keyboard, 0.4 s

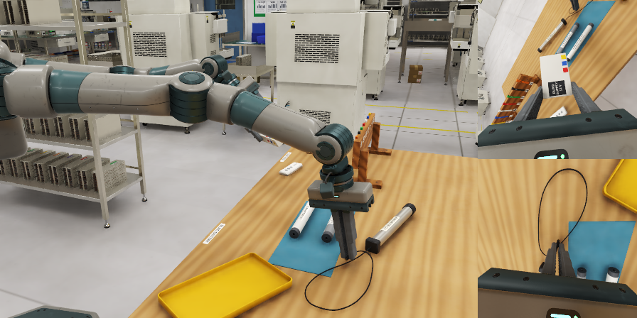R 235 534 840, 19 98 -1, -82 17 55, 7. L 84 377 1283, 64 70 -30, -75 51 -41, 69. Camera 569, -1 34 94, 100 2 0

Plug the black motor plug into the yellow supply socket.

R> a20 r15 w10 i2 q17 j1 x6 L> a3 s8 k2 e2 l2 x10
